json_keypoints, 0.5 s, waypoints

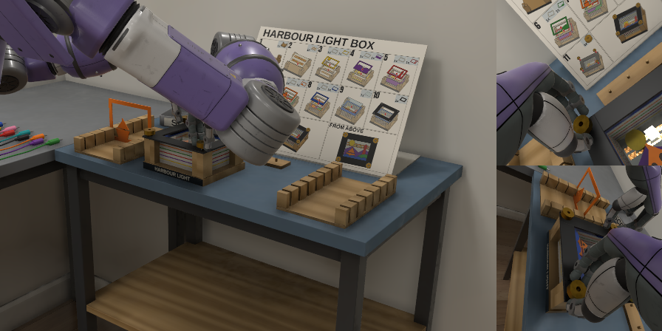R 476 -74 90, -1 -1 -100, 47 88 -1, 23, tips 13 28 124, 24 67 125, 7 65 125, -10 41 59. L 594 73 92, 0 0 -100, -99 10 0, 23, tips 14 -28 124, 24 -66 125, 6 -65 125, -10 -40 60. Base. Camera -519 -898 503, 77 55 -34, 59 -81 2
{"right": {"points": [476.8, -72.8, 210.1, 466.2, -92.8, 90.3, 486.0, -55.0, 89.9], "thumb": [13.5, 28.2, 124.0], "index": [24.0, 66.6, 124.9], "middle": [6.6, 65.4, 124.6], "ring": [-10.3, 41.2, 59.0]}, "left": {"points": [593.9, 72.9, 212.0, 573.1, 75.4, 91.9, 615.8, 71.0, 92.1], "thumb": [14.0, -27.9, 124.1], "index": [23.7, -66.4, 125.4], "middle": [5.8, -65.2, 125.1], "ring": [-9.8, -40.0, 60.0]}, "base": [0.0, 0.0, 0.000]}

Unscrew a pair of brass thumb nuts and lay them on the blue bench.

{"right": {"points": [477.0, -73.2, 210.8, 459.3, -73.9, 90.8, 494.5, -72.7, 90.8], "thumb": [15.4, 32.1, 124.0], "index": [23.9, 63.0, 125.1], "middle": [6.6, 62.4, 125.0], "ring": [-10.3, 40.2, 66.0]}, "left": {"points": [594.7, 73.4, 212.5, 588.6, 89.4, 92.4, 602.5, 57.2, 92.6], "thumb": [15.0, -31.6, 123.9], "index": [23.7, -62.9, 125.3], "middle": [6.8, -61.8, 125.1], "ring": [-9.8, -40.0, 66.0]}}
